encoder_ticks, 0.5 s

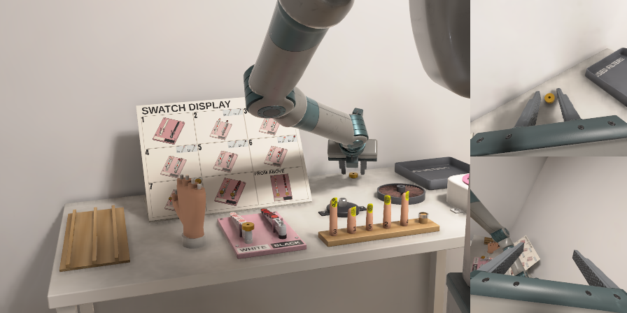R joints 37 26 -4 130 -94 70 -33, 546 -81 562, 35 94 -7, 87 -29 40, 128. L joints 53 21 -84 62 7 -35 -105, 845 143 27, 78 -10 -62, -13 -99 0, 42. Torso joints 842. Camera -738 311 498, 96 11 -26, 10 -99 -4
2464,2340,2002,3530,977,2846,1677,128,2653,2286,1090,2748,2125,1647,853,42,842

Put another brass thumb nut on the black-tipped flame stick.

2464,2340,2002,3531,977,2846,1677,128,2649,2277,1091,2725,2120,1661,856,42,842
